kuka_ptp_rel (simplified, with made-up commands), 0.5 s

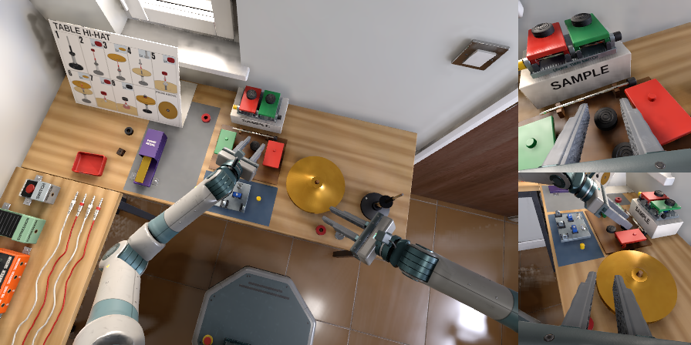R joints 62 60 -97 129 40 -24 -157, 492 -106 154, 34 72 -60, 90 -43 0, 26. L joints 18 28 -37 101 7 -48 -148, 698 178 36, 79 -20 -58, -25 -97 0, 47. Torso joints 794. Base. Camera 313 74 1051, 27 6 -96, 25 -97 1

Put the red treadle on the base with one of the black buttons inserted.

R: PTP_REL {A1 0.07, A2 0.01, A3 -0.01, A4 0.04, A5 0.07, A6 -0.04, A7 0.00}
L: PTP_REL {A1 -0.28, A2 -0.30, A3 0.34, A4 -0.69, A5 -0.02, A6 0.68, A7 -0.48}
